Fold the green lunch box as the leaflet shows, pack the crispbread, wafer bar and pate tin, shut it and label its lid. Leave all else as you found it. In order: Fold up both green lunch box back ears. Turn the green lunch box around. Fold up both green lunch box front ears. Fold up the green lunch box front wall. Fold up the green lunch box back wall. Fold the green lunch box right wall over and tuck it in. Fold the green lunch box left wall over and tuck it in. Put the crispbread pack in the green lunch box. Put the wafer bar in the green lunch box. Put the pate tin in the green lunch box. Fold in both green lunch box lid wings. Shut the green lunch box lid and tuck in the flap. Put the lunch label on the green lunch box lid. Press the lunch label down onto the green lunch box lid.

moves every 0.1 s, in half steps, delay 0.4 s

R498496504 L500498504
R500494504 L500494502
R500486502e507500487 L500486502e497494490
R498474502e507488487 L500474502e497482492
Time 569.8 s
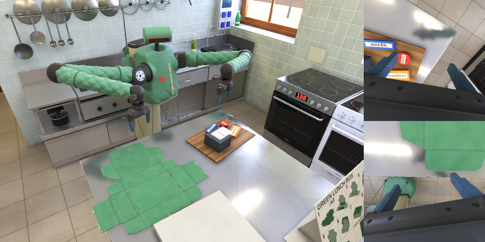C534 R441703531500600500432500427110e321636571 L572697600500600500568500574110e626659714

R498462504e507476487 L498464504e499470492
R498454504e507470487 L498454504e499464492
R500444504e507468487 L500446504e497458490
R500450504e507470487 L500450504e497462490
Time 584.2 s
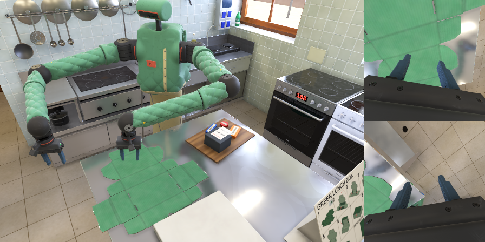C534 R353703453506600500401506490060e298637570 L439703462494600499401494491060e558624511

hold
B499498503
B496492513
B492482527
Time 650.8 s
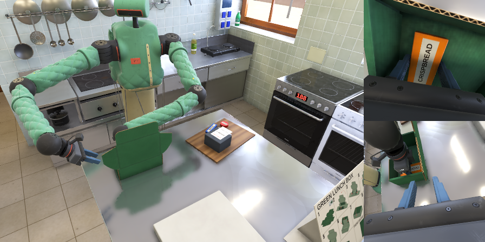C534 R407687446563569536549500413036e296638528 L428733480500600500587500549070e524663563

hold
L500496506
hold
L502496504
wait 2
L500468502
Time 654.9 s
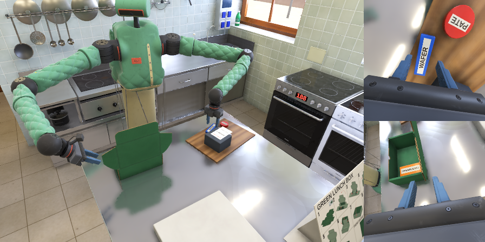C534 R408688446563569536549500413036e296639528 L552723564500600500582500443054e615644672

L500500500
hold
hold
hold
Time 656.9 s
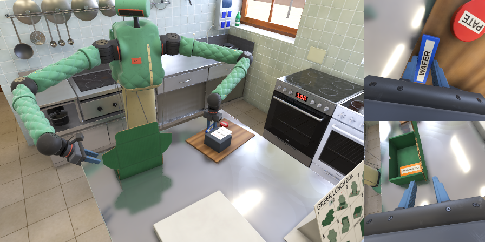C534 R407687446563569536549500413036e296639528 L551731564500600500583500445031e615648670

L498440502
L492398497e503466488
L477376486500498500500e502462472
L443396460500482500500e490478424
L407438437500466500500e477498379
L382472420500458500500
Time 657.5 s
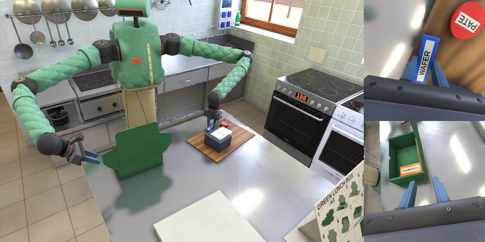C534 R407688446563569536549500413036e296639528 L551723564500600500583500445031e615644671

L378490417500456500500
L376500419500456500500
L374500419500454500500e433524350
L376498419498454500500e425520357
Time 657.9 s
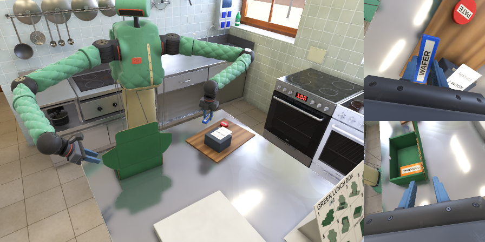C534 R407687446563569535549500413036e296639528 L540706556500600500589500455031e614641659

L378496419498454500500e418520364
L378498419498456502500e410526372
L380498419498456502500e403522377
L380498419498454500500e395520381
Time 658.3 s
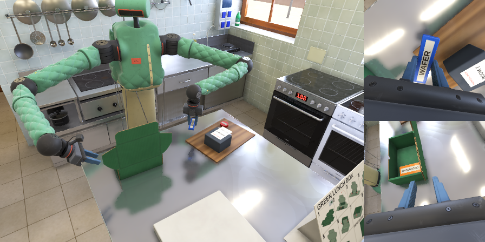C534 R407688446563569536549500413036e296639528 L515706539500600501599500485031e603645629

L378498419498456500500e390520388
L380498421498460500500e384518396
L378498419498462500500e376516401
L382498420498476500500e373512409
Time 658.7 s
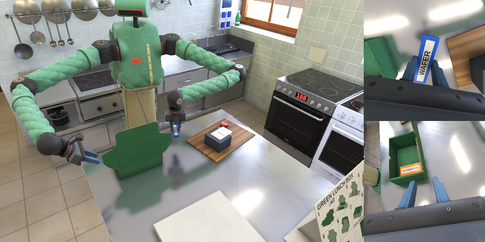C534 R407688446563569536549500413036e296639528 L486705519500600501598500521031e580649597

L386502422e374508419
L407512437e391512438
L435518457e417514458
L468514478
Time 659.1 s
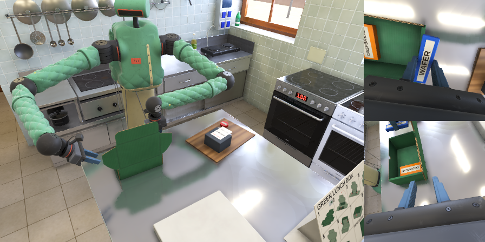C534 R407688446563569536549500413036e296638528 L461706501500600501588499548031e557651577

hold
hold
hold
L500498502
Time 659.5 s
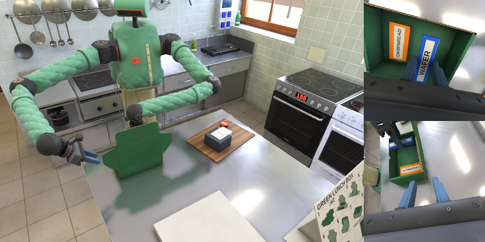C534 R407688446563569536549500413036e296638528 L442709489500600500587500549031e542652568

hold
L500514502
L502542502
L504568502
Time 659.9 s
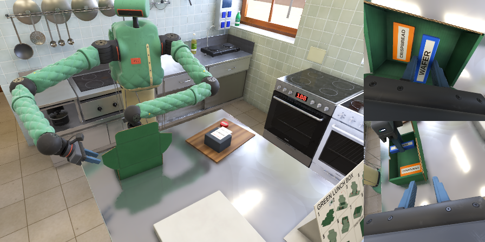C534 R407687446563569536549500413036e296638528 L443709488500600500587500549031e542652568

L502582502e480544501
L502578504
L500562504
L500538504
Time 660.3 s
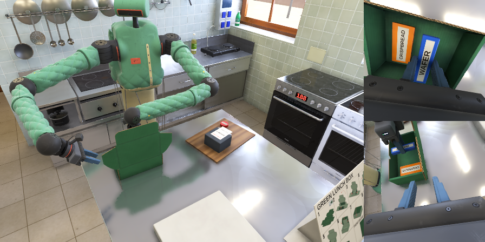C534 R407688446563569536549500413036e296638528 L442715488500600500587500549031e541657569

L500520502
L502508502500500500513
hold
hold
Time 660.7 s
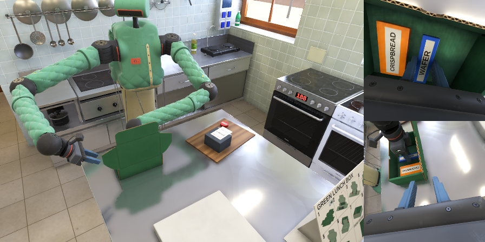C534 R407688446563569536549500413036e296638528 L443729488500600500587500549031e540662569

hold
hold
hold
L500496504
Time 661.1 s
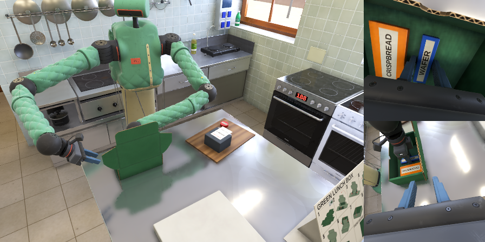C534 R407687446563569536549500413036e296638528 L443733488500600500587500549044e539664570

hold
L500496506
hold
L502496504
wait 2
L500466504
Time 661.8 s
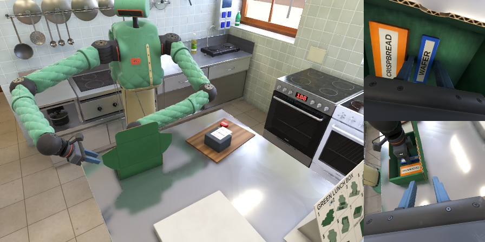C534 R407688446563569536549500413036e296638528 L443733488500600500587500549044e539664570

L500432504
L502392502e499450486
L508368505500502500500e505434486
L536368523500514500500
L568402549500528500534
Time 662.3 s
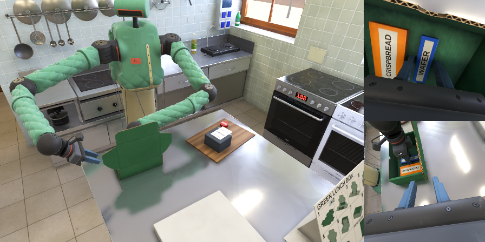C534 R407688446563569536549500413036e296638528 L443728488500600500587500549044e540661570

L601444567500542500500
L620478579500550500500e603490567
L624502583502554500500e604498577
L626504583502554500500e602500585
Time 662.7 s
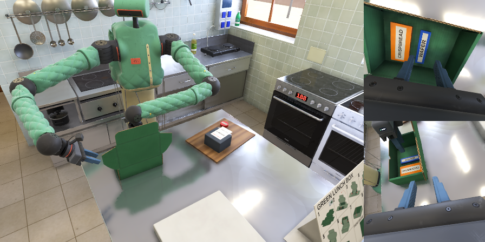C534 R407688446563569536549500413036e296639528 L447705491500600500590500543044e550649572

L624508583502554500500e599498591
L624506583502554500500e593494595
L626506583502554500500e590496604
L628506585500556500500e584496610
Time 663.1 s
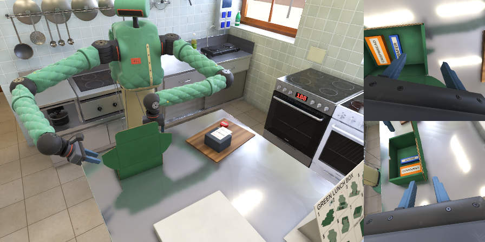C534 R408687446563569536549500413036e296639528 L471700507500600499600500509078e573646589

L628506585500556500500e576494613
L628506585500554500500e573492621
L622504581502552500500e563490618
L622504581502552500500e555490620
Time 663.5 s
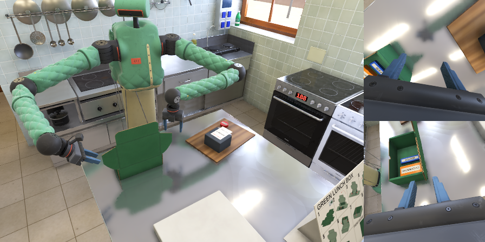C534 R407687446563569536549500413036e295639528 L496702523500600500596500471078e593644612

L622504581500554498500e547488621
L626504583500552498500
L627504585500542500500
L626504583500530500500
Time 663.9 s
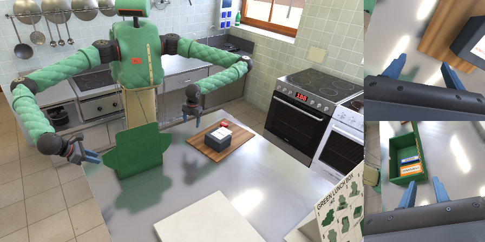C534 R407687446563569535549500413036e296639528 L522703541499600500578500437078e608641639

L624506583500516500500e517486621
L620512579e510486614
L607542570e503498590
L586576558e499512562
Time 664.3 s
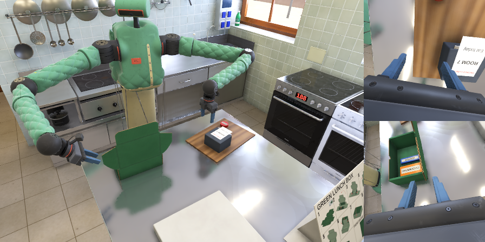C534 R407687446563569536549500413036e296639528 L548704558499600500553500415078e616639669

L548584533e497520520
L519568513e497520490
L500536502
L496510502
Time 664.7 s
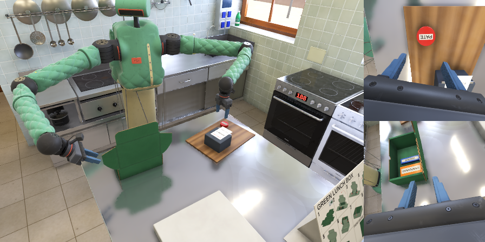C534 R407687446563569535549500413036e296639528 L569708571499600500549500413078e617636688

L498498502
hold
hold
hold
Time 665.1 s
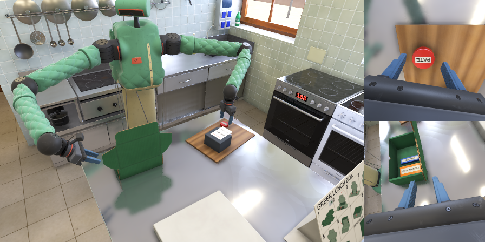C534 R408688446563569536549500413036e296639528 L575723576499600500549500413078e616639693

L498498498
hold
L498498500
hold
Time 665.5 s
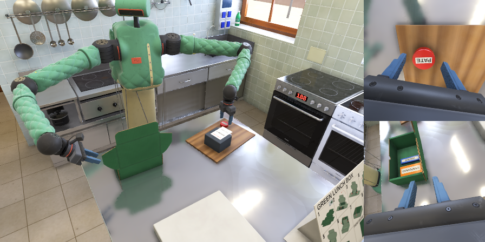C534 R407687446563569536549500413036e296639528 L575723576500600500549500413078e616639693

hold
L494514502
L490530501
L492534501
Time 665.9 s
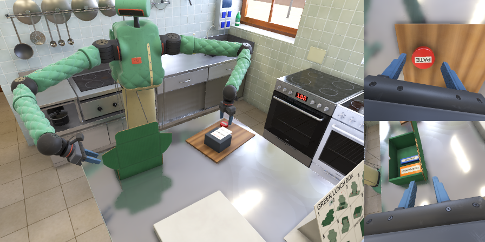C534 R407688446563569536549500413036e296639528 L575723575500600500549500413078e616639692

L498528502500500500485
L500518504
L500508502
hold
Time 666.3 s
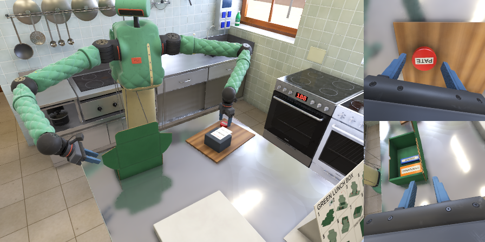C534 R407687446563569536549500413036e296639528 L574728575500600500549500413078e616641691

hold
L498498502500500500490
hold
hold
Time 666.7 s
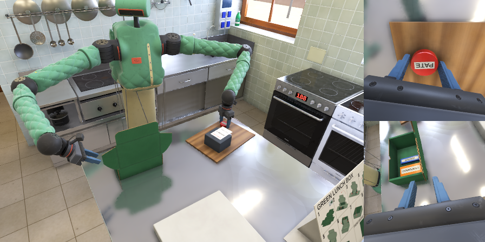C534 R407687446563569536549500413036e296639528 L574731575500600500549500413063e616642691

hold
L500498502500500500497
L500494502
L500472502
L498442502
L492402497
L479376487e502474478
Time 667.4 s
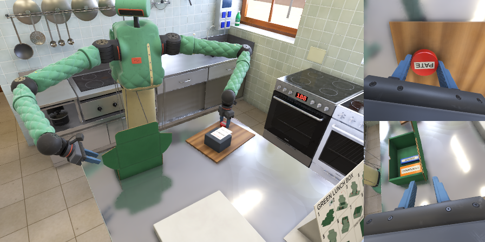C534 R407687446563569536549500413036e296639528 L574731575500600500549500413055e616642690

L443394466e501480436
L408430443e498496394
L384470426e490512360
L380490421e481520349
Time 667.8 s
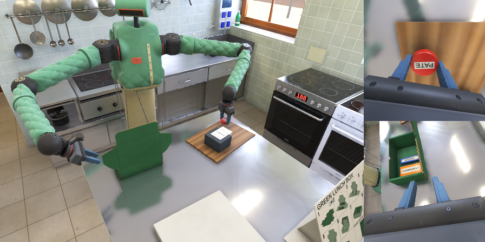C534 R408687446563569536549500413036e296639528 L574720575500600500549500413055e617639692

L376498421e473520346
L376498425
R498492506498500500500 L376496425
L378498425
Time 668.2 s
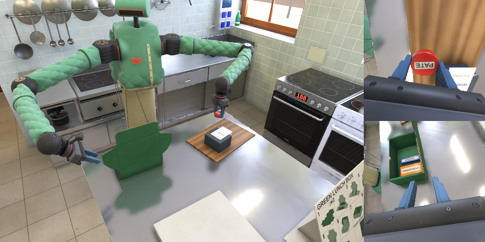C534 R407687446563569536549500413036e296639528 L554705562500600500549500413055e616638669

L378498423e437518350
L380500424e432514359
L380498422e424514363
L382498424e418516372
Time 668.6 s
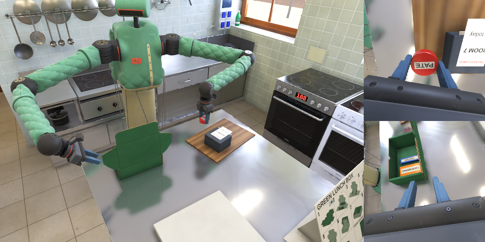C534 R407687446563569535549500413036e295639528 L529705545500600500549500413055e608642640

R502496504 L382498426e411516376
L382498426e405516383
L380496424e397512385
L378498423e390514390
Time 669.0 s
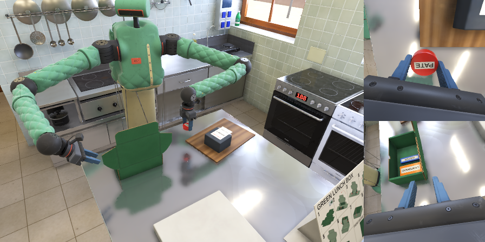C534 R407688446563569535549500413036e295639528 L504705528500600500549500413055e594644612

L382498424e388510400
L384500428
L405510441
L435518459
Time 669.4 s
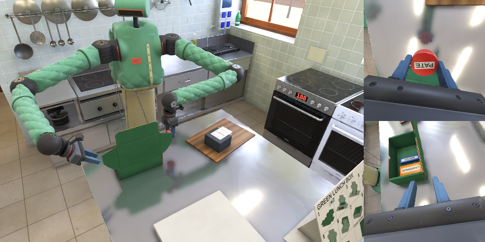C534 R407688446563569535549500413036e295639528 L479706512500600500549500413055e574646590

L468514480
hold
hold
hold
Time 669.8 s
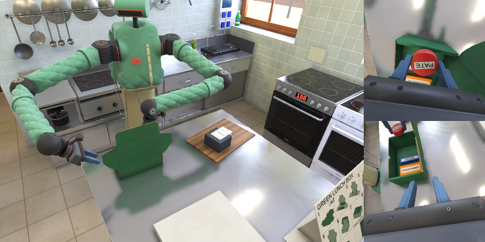C534 R407688446563569535549500413036e296638528 L457708497500600500549500413055e556648575

hold
hold
hold
L502498504
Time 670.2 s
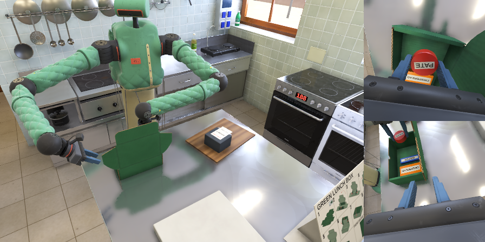C534 R407687446563569535549500413036e295638528 L455709496500600500549500413055e555648575

hold
L502496504
hold
hold
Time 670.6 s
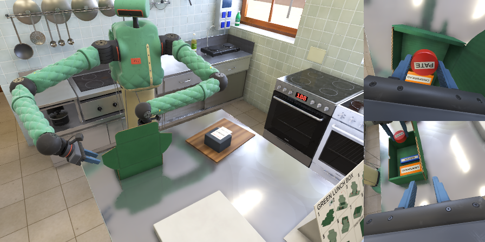C534 R407688446563569535549500413036e295639528 L454709496500600500549500413055e555648574

L502526504
L504558504e486530497
L504582504
L502584502
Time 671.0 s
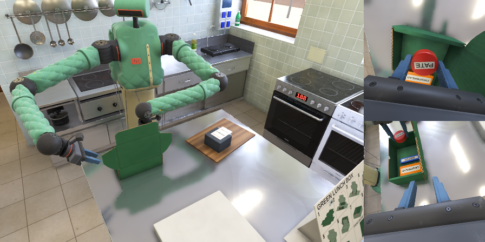C534 R407687446563569535549500413036e295638528 L455709496500600500549500413055e555648575

L500570504
L500548504
L500528504500502500500
L500516502500502500513
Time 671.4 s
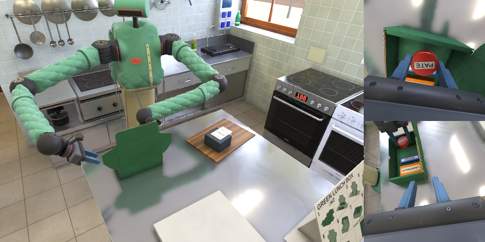C534 R407688446563569535549500413036e295638528 L455722496500600500549500413055e554655576

hold
hold
hold
hold
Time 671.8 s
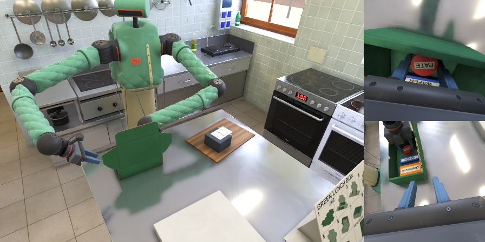C534 R407688446563569535549500413036e295638528 L455732496500600500548500412055e553660576

hold
hold
hold
L502496504
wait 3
L500470504
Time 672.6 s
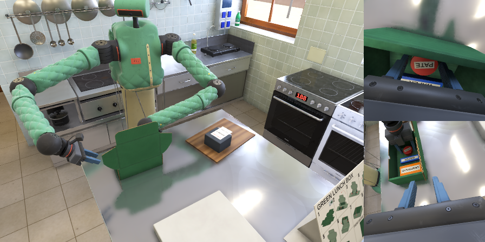C534 R407688446563569535549500413036e295638528 L455732496500600500548500412068e553660576

L500438504
L502400504496500504500e510458495
L509378509493500513497e529456508
L528372522486500525500e565472539
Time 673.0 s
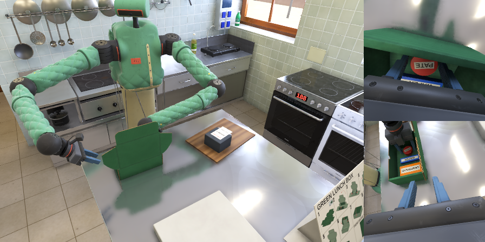C534 R407688446563569535549500413036e295638528 L455731496500600500548500412068e553659576

L551386536481500538500e598500575
L574418553479500542500e614526604
L589440562477500544500e620538628
L598454555477500544500e610544638
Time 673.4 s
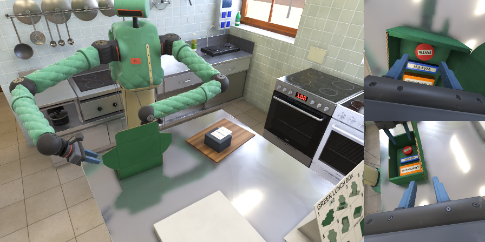C534 R407688446563569535549500413036e296638528 L457708498491599494548499412068e562650580

L605458538477500546497e595548642
L595464485477500546500e558552606
L577470432477500542497e518554553
L552480412484500531500e488544503
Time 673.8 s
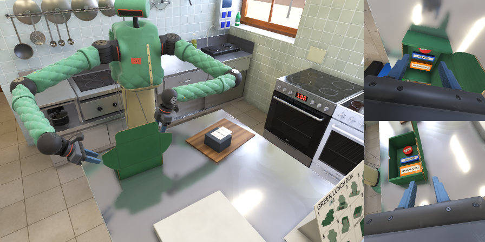C534 R408687446563569535549500413036e295638528 L474694509463590479548499413065e587655606

L533488423489500519497e479532482
L513492459e480516477
L505498488498498502497e489510487
hold
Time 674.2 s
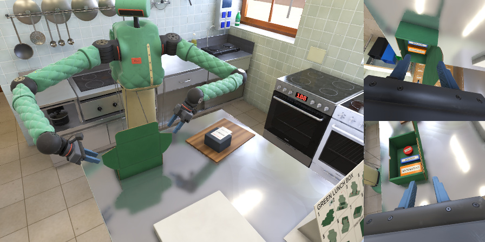C534 R407688446563569535549500413036e295639528 L490688499439572467548500412059e595664621

L502496506500500500497
L500496504500500500500
L500498502500500500497
hold
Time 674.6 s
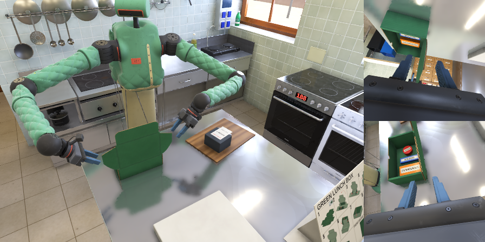C534 R407688446563569535549500413036e296639528 L492687494437570465549500413053e593665620

L502498502500500500497
hold
L500496504498500500497
L500496504
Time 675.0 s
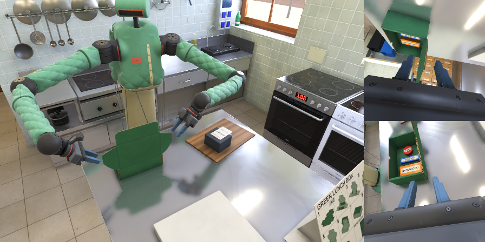C534 R407688446563569535549500413036e296639528 L492687494437570465549500413047e593665620

L500496504500500500497
R509504507502500502500 L494506496502500502495
R523518512504502504500 L481520485504502504500
R534532520504502504500 L470534480
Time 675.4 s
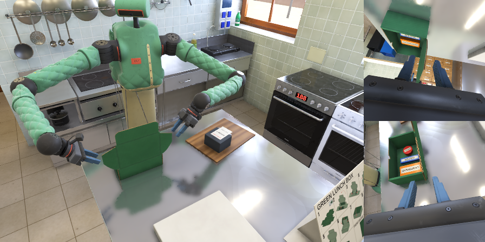C534 R407687446563569535549500413036e295639528 L492687494437569465548500413041e593665620

R538538521e533518482 L464538481502500502500
R536532521500500500486e529512484 L467534484502500500486
R527520518e525510486 L475522492
R515510513500500500464e523516488 L486512499500500500478
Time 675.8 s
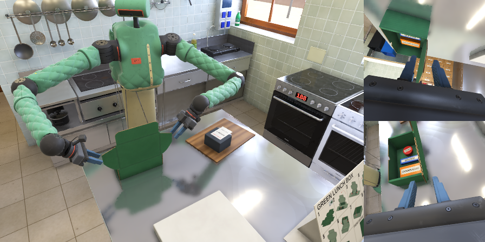C534 R411692448562570536548503412036e297640527 L489691491436569467548502412036e590668617

R507500508e521510488 L496502502
Re521510488 L500500502
hold
R502498506500508500500 L498500504500492500500
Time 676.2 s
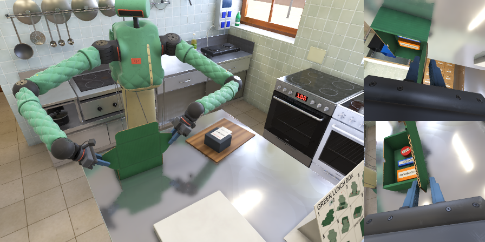C534 R416697451562570537548503412003e299642527 L483697488436569468548503412003e587671613

R499498510500520500500 L495500508500480498500
R497498520498536500500 L489500515498464498500e501514508
R496498526496552500500 L483500521498448498500e487552515
R496498530496562498500 L478502522498436498500e471580512
